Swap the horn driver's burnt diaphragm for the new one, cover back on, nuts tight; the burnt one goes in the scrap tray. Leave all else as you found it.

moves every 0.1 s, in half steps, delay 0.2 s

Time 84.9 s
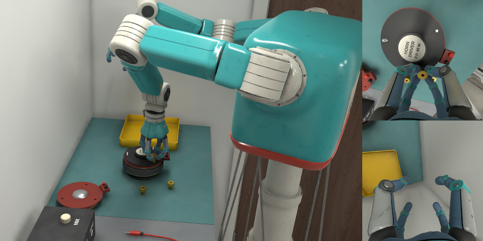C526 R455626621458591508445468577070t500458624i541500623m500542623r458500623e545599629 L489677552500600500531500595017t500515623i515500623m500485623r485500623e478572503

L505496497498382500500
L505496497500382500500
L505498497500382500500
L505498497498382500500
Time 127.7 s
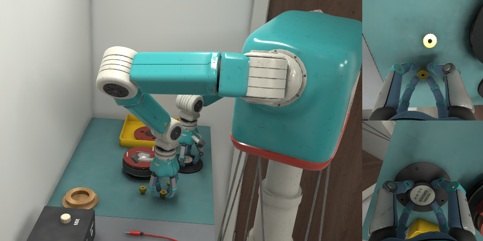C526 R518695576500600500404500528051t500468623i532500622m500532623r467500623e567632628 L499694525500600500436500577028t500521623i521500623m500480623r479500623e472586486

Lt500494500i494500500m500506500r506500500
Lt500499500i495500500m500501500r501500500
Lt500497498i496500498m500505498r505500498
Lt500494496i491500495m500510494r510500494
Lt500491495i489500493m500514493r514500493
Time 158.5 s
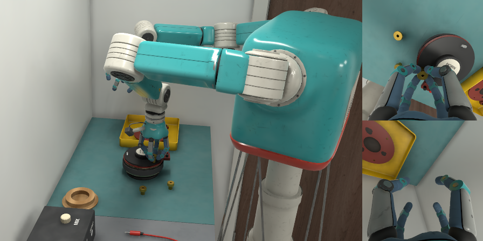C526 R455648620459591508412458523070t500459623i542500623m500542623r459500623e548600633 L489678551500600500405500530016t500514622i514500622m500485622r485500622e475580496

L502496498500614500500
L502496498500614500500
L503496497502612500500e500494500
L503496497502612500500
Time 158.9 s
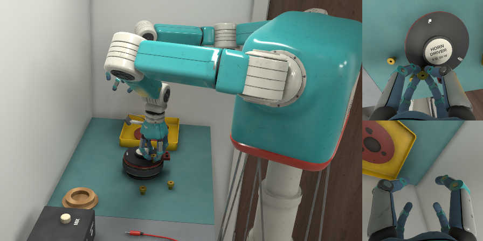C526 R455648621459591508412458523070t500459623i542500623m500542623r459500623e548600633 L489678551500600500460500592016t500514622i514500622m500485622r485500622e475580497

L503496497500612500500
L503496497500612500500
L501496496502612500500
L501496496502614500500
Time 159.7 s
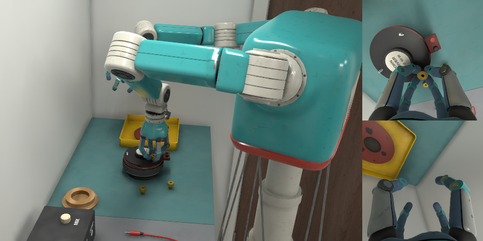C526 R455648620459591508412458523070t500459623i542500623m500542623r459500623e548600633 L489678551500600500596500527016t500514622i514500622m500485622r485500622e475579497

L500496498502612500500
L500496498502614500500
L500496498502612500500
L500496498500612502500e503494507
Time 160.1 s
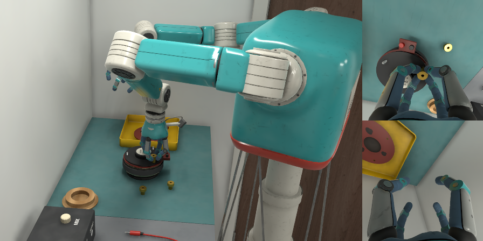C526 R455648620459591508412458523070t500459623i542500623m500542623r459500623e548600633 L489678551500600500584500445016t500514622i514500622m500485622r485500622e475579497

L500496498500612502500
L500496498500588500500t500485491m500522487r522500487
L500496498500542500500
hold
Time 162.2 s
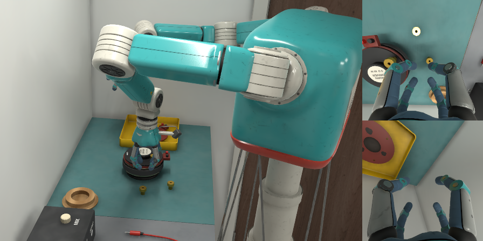C526 R455647620459591508412458523070t500459623i542500623m500542623r459500623e548600632 L484676533500600500575500434035t500524623i525500623m500476623r476500623e470573483

L501528496500464500500
L502514498500480500500
L502504498500490500500
hold
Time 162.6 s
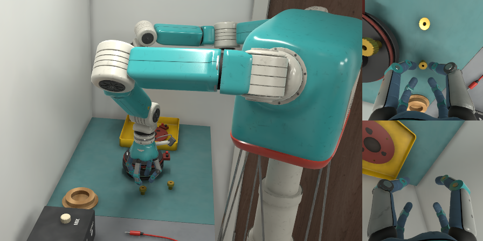C526 R455648620459591508412458523070t500459623i542500623m500542623r459500623e548600632 L483685530500600500595500467036t500525623i525500623m500476623r475500623e470580480

hold
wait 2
L502512500t500498499i497500499m500502499r503500499
L504528501t500494498i491500497m500507497r508500497
L504532499t500499499i497500499m500501499r502500499
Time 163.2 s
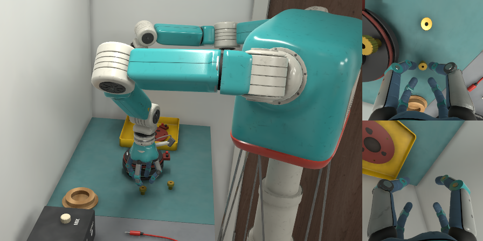C526 R455648620459591508412458523070t500459623i542500623m500542623r459500623e548600632 L483685530500600500595500470036t500525623i525500623m500476623r475500623e470581480

L502526498t500496499i494500498m500505499r505500499
L500518500t500501501i502500501m500499502r498500502
L502510500t500499500i499500500m500501500r501500500
Lt500496499i494500498m500506498r506500498
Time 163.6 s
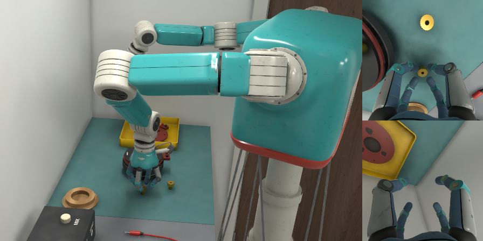C526 R455648620459591508412458523070t500459623i542500623m500542623r459500623e548600632 L483692529500600500595499470029t500522622i520500622m500479621r479500622e471587481

Lt500499500i499500500m500501500r502500500
Lt500497499i495500498m500505498r505500498
Lt500498502i500500502m500500502r496500502
Li499500502m500501502
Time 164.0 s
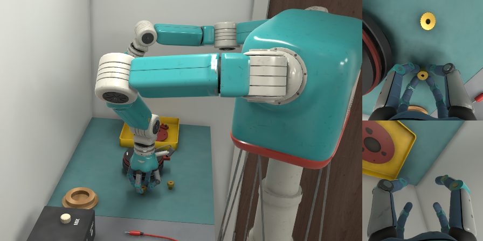C526 R455648620459591508412458523070t500459623i542500623m500542623r459500623e548600632 L483694530500600500595500470023t500519622i516500621m500482621r483500621e471588481

Lt500498501i504500502m500501502
Lt500495500m500503501
Lt500495500m500505500
Lt500499500i499500500m500501500r501500500
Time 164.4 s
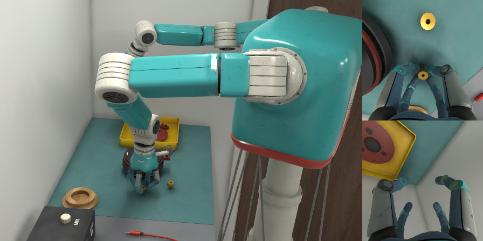C526 R455648620459591508412458523070t500459623i542500623m500542623r459500623e548600632 L483693530500600500595500470021t500517623i517500623m500483623r479500623e471588481

Lt500497498i493500498m500507497r506500498
Lt500494496i488500496m500512494r511500496
Lt500492495i488500495m500513493r511500495
Li492500496m500512494
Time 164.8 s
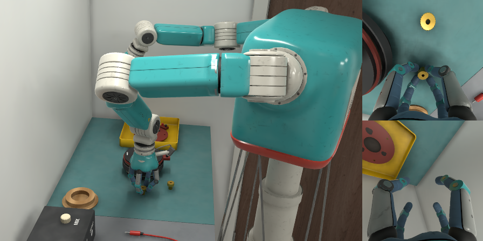C526 R455648620459591508412458523070t500459623i542500623m500542623r459500623e548600632 L483693530500600500595500470019t500516624i518500623m500484624r480500623e471588481

Lm500511494
Lr507500497
hold
L502496500500498500500
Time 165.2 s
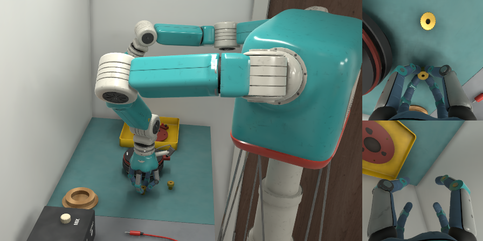C526 R455648620459591508412458523070t500459623i542500623m500542623r459500623e548600632 L483693530500600500595500470017t500515623i514500622m500485623r483500622e471588481

L502484500500486500500
L500472498500472500500
L500468498500452500500
L500468500500432500500
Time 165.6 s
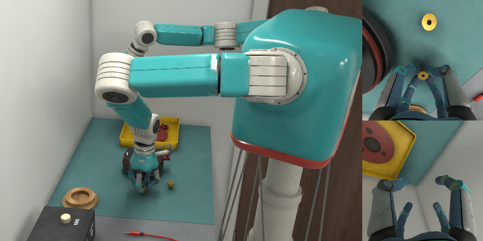C526 R455648620459591508412458523070t500459623i542500623m500542623r459500623e548600632 L483693530500600500596499472017t500515622i514500622m500485623r483500622e471587481

L499466504500412500500
L499466506500400500500
L496466509498396500500e498492491
L493466513498394500500e498490498
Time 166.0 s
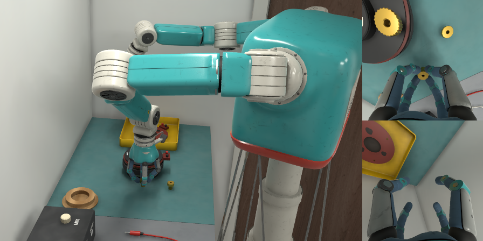C526 R455648620459591508412458523070t500459623i542500623m500542623r459500623e548600632 L483686530500600500597500524017t500515622i514500621m500485623r483500622e470585477

L492468517500392500500e500494502
L492470517500394500500
L491472521500394500500
L489476522500394500500
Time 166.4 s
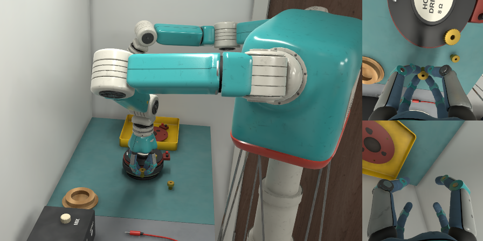C526 R455648620459591508412458523070t500459623i542500623m500542623r459500623e548600632 L482679533500600500550500586017t500515622i514500621m500485623r483500622e469583476

L488478526498394500500
L488480526498394500500
L488482526500394500500e502500517
L488484528500394500500
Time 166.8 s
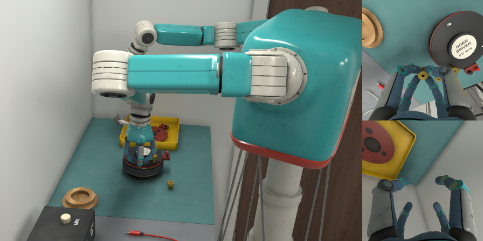C526 R455648620459591508412458523070t500459623i542500623m500542623r459500623e548600632 L479674538500600500472500596017t500515622i514500621m500485623r483500622e470584477

L487486530500396500500
L485488530500394500500
L486490528500394500500
L486490528500392500500
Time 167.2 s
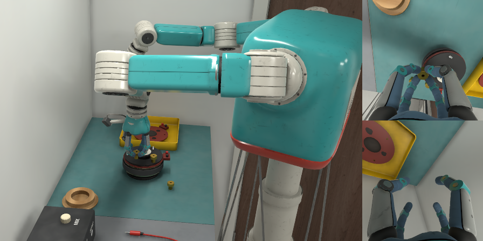C526 R455648620459591508412458523070t500459623i542500623m500542623r459500623e548600632 L476671545500600500411500546017t500515622i514500621m500485623r483500622e470584481

L487492530500394500500
L487492532500394500500e509504526
L486494528500398500500e508500528
L486496528500404500500
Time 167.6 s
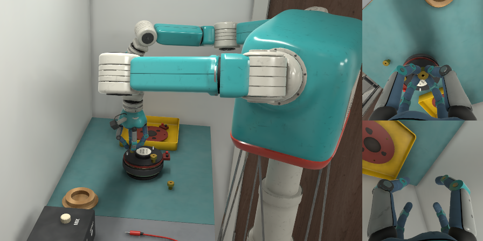C526 R455648620459591508412458523070t500459623i542500623m500542623r459500623e548600632 L472669551500600500406500467017t500515622i514500621m500485623r483500622e472587485

L489500524500420500500
L492500519500440500500
L493502515500466500500
L495504511
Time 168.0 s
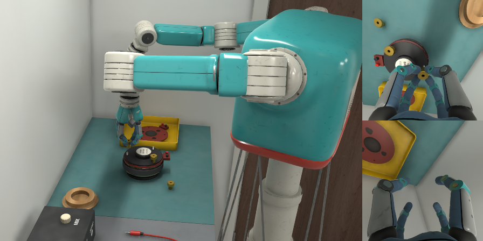C526 R455648620459591508412458523070t500459623i542500623m500542623r459500623e548600632 L469669558500600500449500414017t500515622i514500621m500485623r483500622e474587491

L499502506
hold
hold
L502496498500500500500
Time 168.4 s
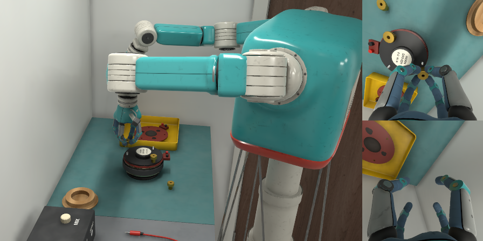C526 R455648620459591508412458523070t500459623i542500623m500542623r459500623e548600632 L467670560500600500463500407017t500515622i514500621m500485623r483500622e475589494

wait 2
L502506498
L505514497
L507516497
L502514498
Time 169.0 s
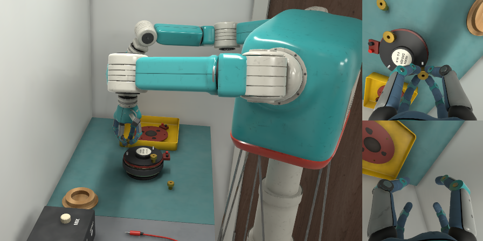C526 R455648620459591508412458523070t500459623i542500623m500542623r459500623e548600632 L467671560500600500463500407017t500515622i514500621m500485623r483500622e475589494

L502512498
L502510498
L502510500500502500500
L502510500500512500500
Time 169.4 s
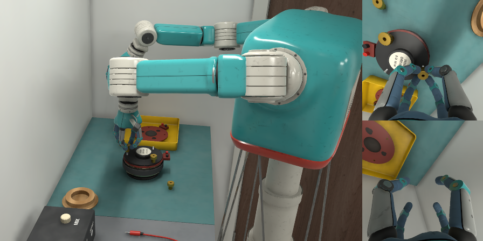C526 R455648620459591508412458523070t500459623i542500623m500542623r459500623e548600632 L468675560500600500463500407017t500515622i514500621m500485623r483500622e476592495

L502504498500550500500
L500500498502590500500
L500498498502608500500
L500498498500610502500
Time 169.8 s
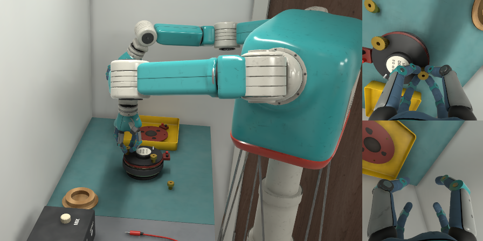C526 R455648620459591508412458523070t500459623i542500623m500542623r459500623e548600632 L468677560500600500448500415017t500515622i514500621m500485622r483500622e477593495

L500498498500612502500
L500498498500612500500
L500498498502612500500
L500498498502612500500
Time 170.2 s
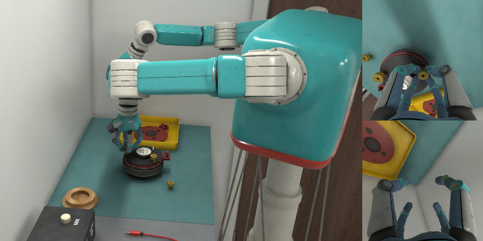C526 R455648620459591508412458523070t500459623i542500623m500542623r459500623e548600632 L468677560500600500402500482017t500515622i514500621m500485623r483500622e477593495

L502498500500612502500
L502498500500612502500t500493497i494501497r507501497
L502498500500610500500
L502498500500612500500
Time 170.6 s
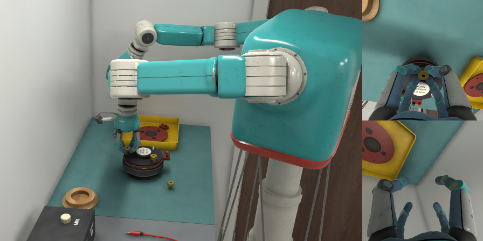C526 R455648620459591508412458523070t500459623i542500623m500542623r459500623e548600632 L467677560500600500422500562017t500515622i514500621m500485622r483500622e477593495

L502498500502612500500i493501497r507501497
L502498500502612500500i493501497r507501497
L502498498500612500500i493501497r507501497
L502498500500612500500i493501497r507501497
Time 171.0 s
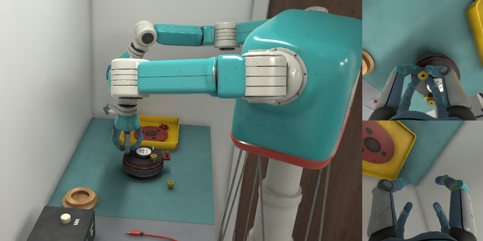C526 R455648620459591508412458523070t500459623i542500623m500542623r459500623e548600632 L467677560500600500495500600017t500515623i514500621m500485622r483500622e477593496

L502498500502612500500i493501497r507501497
L502498498502612500500i493501497r507501497
L502498498500612502500i493501497r507501497
L502498498500612502500i493502497r507502497
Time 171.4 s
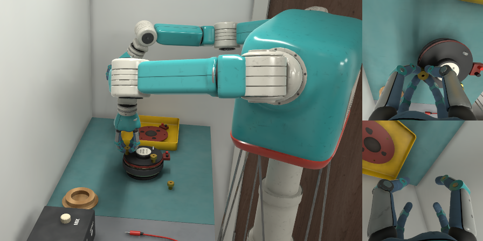C526 R455648620459591508412458523070t500459623i542500623m500542623r459500623e548600632 L467677560500600500564500577017t500515623i514500621m500485622r483500622e477593496

L502498498500612500500i493502497r507502497
L502498498500610500500i493502497r507502497
L502498498502612500500i493502497r507502497
L502498498502612500500i493502497r507502497
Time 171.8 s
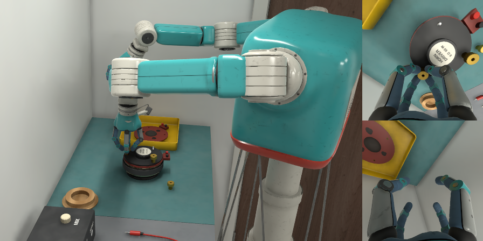C526 R455648620459591508412458523070t500459623i542500623m500542623r459500623e548600632 L468678560500600500600500492017t500515623i514500622m500485622r483500622e477593496

L502498498500612500500i493502497r507502497
L502498498500604502500i493502497r507502497
L502498498500564502500i493502497r507502497
L502498498500522500500i493502497r507502497
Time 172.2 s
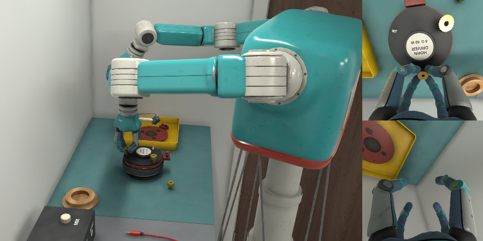C526 R455648620459591508412458523070t500459623i542500623m500542623r459500623e548600632 L468678560500600500568500427017t500515623i514500622m500485622r483500622e477593496

Lt500492496i493502497r507502497
Li493502497r507502497
Lt500494498i495501498m500508497r505501498
L500498498t500498499i498500499m500503499r502500499
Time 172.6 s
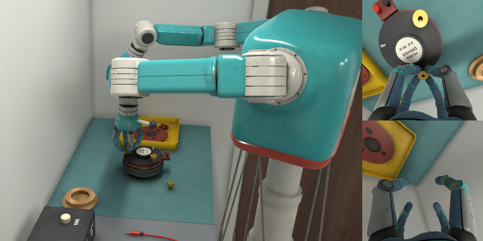C526 R455648620459591508412458523070t500459623i542500623m500542623r459500623e548600632 L468678560500600500535500406017t500515623i514500621m500485622r483500622e477592496

L498498498500490500500t500501500i501500500m500499500r499500500
L498498498500452500500t500502500i502500500m500498500r498500500
L500496498500410500500t500504500i503500500m500497500r496500500
L500494498500392500500i503500500
L500492500500388500500r499500500
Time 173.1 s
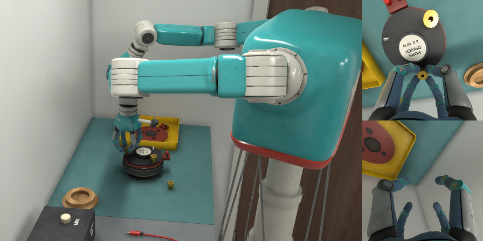C526 R455648620459591508412458523070t500459623i542500623m500542623r459500623e548600632 L468678560500600500557500418021t500517623i516500622m500482623r482500622e477593496

L502494500500388500500r502500500
L502496500500388500500t500501500m500498500r502500500e500494500
L502496498500388500500t500502500i501500501r500500501
L502496500500390500500i502500501m500498500r498500501
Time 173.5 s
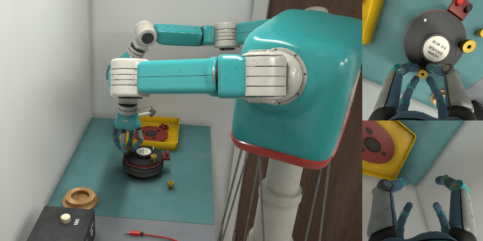C526 R455648620459591508412458523070t500459623i542500623m500542623r459500623e548600632 L468677560500600500599500489025t500519623i519500622m500481623r481500622e477592495

L502498498500388500500
L502498498500388498500i502500500m500499500
L502496498500388498500i502500500
L502496500498388500500
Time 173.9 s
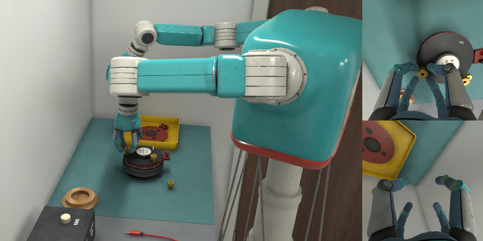C526 R455648620459591508412458523070t500459623i542500623m500542623r459500623e548600632 L468677560500600500574500567029t500521623i520500623m500479623r480500623e477592496

L502498500498388500500
L502498500500388500500
L500496498500386500500
L502496498500388500500
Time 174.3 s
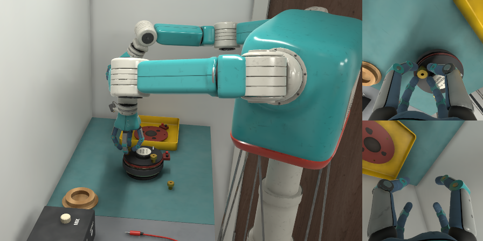C526 R455648621459591508412458523070t500459623i542500623m500542623r459500623e548600632 L468677560500600500498500600029t500521623i522500623m500479623r479500623e477592496

L502498498500388500500
L502498498500390500500
L502496498498388500500
L502496500498388500500
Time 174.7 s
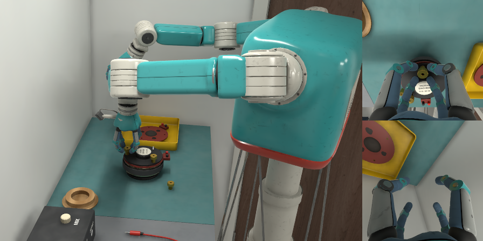C526 R455648620459591508412458523070t500459623i542500623m500542623r459500623e548600632 L468677560500600500423500564029t500521623i522500623m500479623r479500623e477593495

L502498500500388500500
L500498500500388500500e501496504
L500498498500388500500
L502498498500388500500
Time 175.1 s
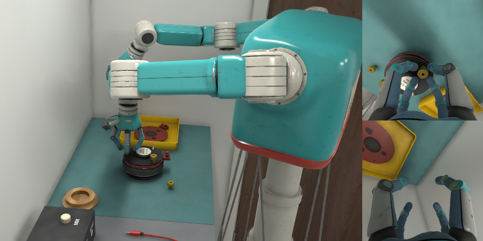C526 R455648620459591508412458523070t500459623i542500623m500542623r459500623e548600632 L468677560500600500400500495029t500521623i522500623m500479623r479500623e477593495

L502502498500388498500
L500500500500396500500t500496500i497500500m500504500r503500500
L502498500500436500500i496500500m500505500
L502498498500478500500t500496500i496500500r504500500
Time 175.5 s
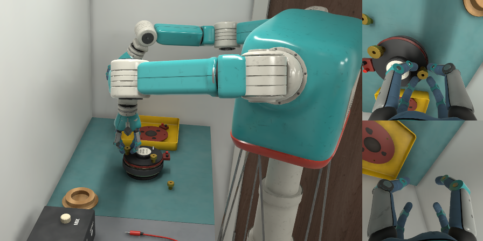C526 R455648620459591508412458523070t500459623i542500623m500542623r459500623e548600632 L468678560500600500446500416029t500521623i522500623m500479623r479500623e477593495

Lt500495500i496500500m500505500r504500500
Li496500500m500505500r504500500
Lt500495500i496500500m500501500r504500500
Lt500501500i495500500r499500500
